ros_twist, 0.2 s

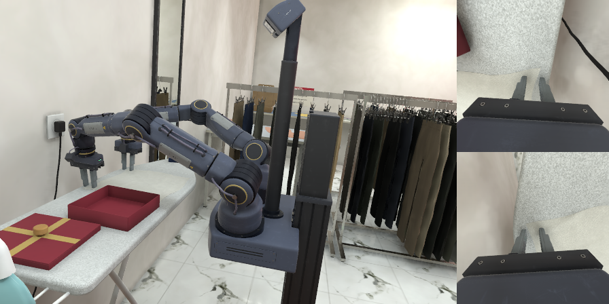R 633 -179 892, 0 0 -100, -100 6 0, 26. L 648 77 894, -1 -17 -98, 100 -6 0, 26. Base. Camera -74 1133 1339, 19 -96 -23, -97 -21 9

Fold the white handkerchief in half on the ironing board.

right_twist: {linear: {x: -0.002, y: 0.001, z: -0.004}, angular: {x: 0.00, y: 0.00, z: 0.00}}
right_gripper: {position: 0.026}
left_twist: {linear: {x: -0.004, y: -0.003, z: -0.004}, angular: {x: 0.00, y: 0.00, z: 0.00}}
left_gripper: {position: 0.026}
cmd_vel: {linear: {x: 0.000, y: 0.000}, angular: {z: 0.00}}
